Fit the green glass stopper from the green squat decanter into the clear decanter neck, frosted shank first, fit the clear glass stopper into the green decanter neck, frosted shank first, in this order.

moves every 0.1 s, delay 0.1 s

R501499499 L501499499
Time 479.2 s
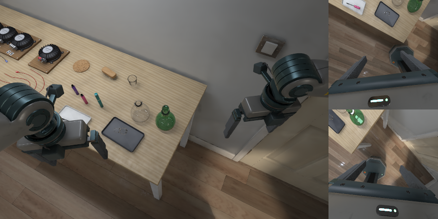C560 R564647316500600500599500513128e648593308 L441640293500600500599500514128e401553220

hold
L499499498501499500500
L495498497501498500500
L490498495502497500500
L485497493503495499500
L481497492504493499500
L478498490505492498500
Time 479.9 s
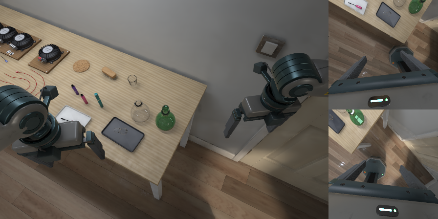C560 R564647316500600500599500513128e648593308 L437639292501600502598499517128e398556215

L475499489506491498500
L473501487506490497500
L473503487507489497500
L474506486507488496500e480533465
L476510487508488495500e480538465
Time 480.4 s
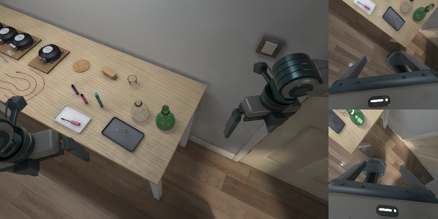C560 R564647316500600500599500513128e648593308 L427640288504599511595493530128e390566201

L479513489508488494500
L484516491508489493500
L489519494508490492500
L495521498508491491500
L502522502508492491500
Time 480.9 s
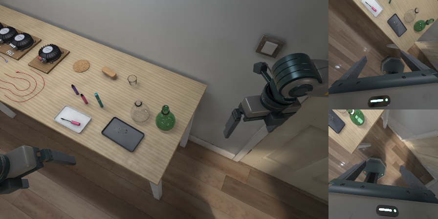C560 R564647316500600500599500513128e648593308 L420645285510597522589481542128e383583190

L509522507508494491500e488562495
L516522511508495491500e491561502
L522520516508497491500e494559510
L528518519507498491500e495560519
L533515522507500491500e498561525
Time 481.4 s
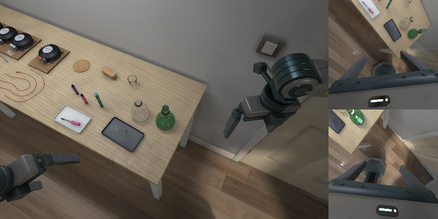C560 R564647316500600500599500513128e648593308 L422654288520592534582465546128e378608188

L537512525508501491500e501560530
L541508527508502492500e504557537
L544504527508503493500e506551540
L545499526507504494500e507543541
L545497525507504495500e509536542
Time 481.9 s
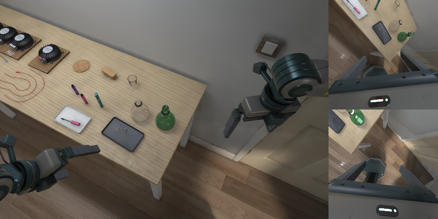C560 R564647316500600500599500513128e648593308 L436659298531585542577452542128e378630199

L543494523506504496500e509529541
L540493521506504496500
L536492518506504497500
L532492515505504497500
L527493511504503498500
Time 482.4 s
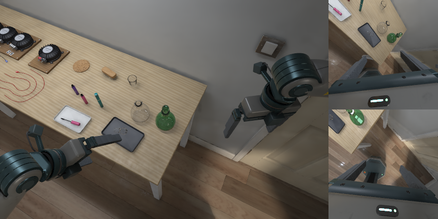C560 R564647316500600500599500513128e648593308 L453657308539579547576444532128e383643216

L521493508503502499500e506508520
L515495505502502499500
hold
hold
hold
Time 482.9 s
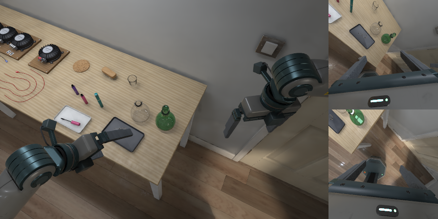C560 R564647316500600500599500513128e648593308 L460656311541577548576442528128e384644221

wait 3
L502498498
hold
L502498498
L502498498
hold
hold
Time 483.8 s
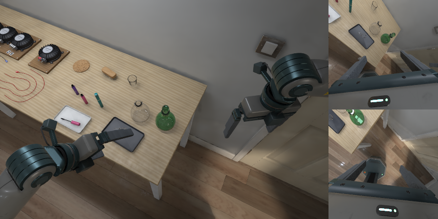C560 R564647316500600500599500513128e648593308 L460655311542577548576441528128e384644221

hold
L506502507499498502495
L512505516497497504486
L522509528494495507500
L529511539492493510490
L535513546490492512500
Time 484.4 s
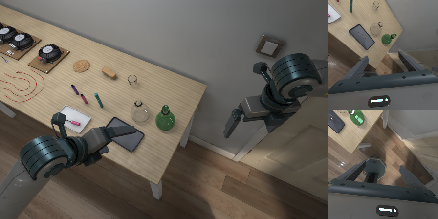C560 R564647316500600500599500513128e648593308 L464657316537581546577446533104e388647230

L538513550489491513490
L539513550489491514500e552484585
L539513551489490514489e552471578
L538514551490490514500e551461570
L538514551490490514490e553458564
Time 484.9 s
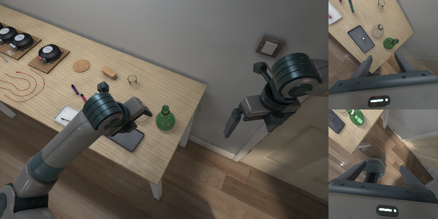C560 R564647316500600500599500513128e647593308 L478663336517592536580466549083e407645264

L538514551490491514500e558455560
L537514551490491514491e566458557
L536515550490491513500e571466551
L534517547491491512496e574478544
L528523538492492510500
